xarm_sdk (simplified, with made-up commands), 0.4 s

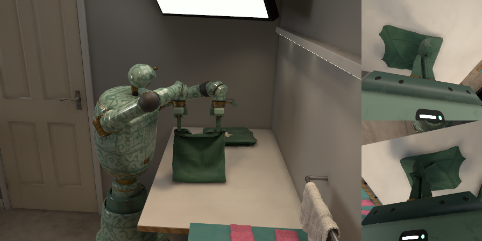R 361 22 1071, 4 -8 -100, -45 89 -9, 5. L 546 112 1070, 4 -6 -100, 44 -90 7, 6. Base. Camera 1180 -1461 1708, -45 83 -33, 88 48 -1
right.set_servo_cartesian([361.5, 21.8, 1071.2, -174.9, 0.1, -153.5])
right.set_gripper_position(36)
left.set_servo_cartesian([546.2, 112.5, 1070.3, 175.8, -0.3, 26.1])
left.set_gripper_position(47)
base.move(0.0, 0.0, 0.0)

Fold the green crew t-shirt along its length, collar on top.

right.set_servo_cartesian([364.1, -22.9, 1070.7, -174.5, -0.3, -157.6])
right.set_gripper_position(51)
left.set_servo_cartesian([555.7, 52.9, 1070.4, 175.5, -0.6, 21.5])
left.set_gripper_position(52)
base.move(-2.8, 14.5, 4.2)
